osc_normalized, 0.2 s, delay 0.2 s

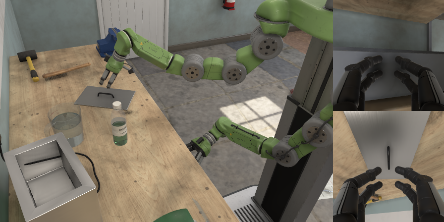R 648 -571 992, 38 -25 -89, 55 84 0, 27, tips 18 -22 146, 18 22 146, -18 22 147, -18 -22 146. L 448 -145 776, 91 19 -37, -21 98 0, 25, tips 18 21 147, 18 -21 146, -18 -21 147, -18 21 147. Camera 871 586 1683, -34 -73 -60, -91 41 2

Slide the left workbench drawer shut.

[0.000, 0.000, 0.000, 0.000, 0.000, 0.000, 0.56, 0.000, 0.000, 0.000, 0.000, 0.000, 0.000, 0.000, 0.000, 0.000, 0.000, 0.000, 0.000, 0.011, -0.003, 0.005, 0.000, 0.000, 0.000, 0.60, 0.000, 0.000, 0.000, 0.000, 0.000, 0.000, 0.000, 0.000, 0.000, 0.000, 0.000, 0.000]
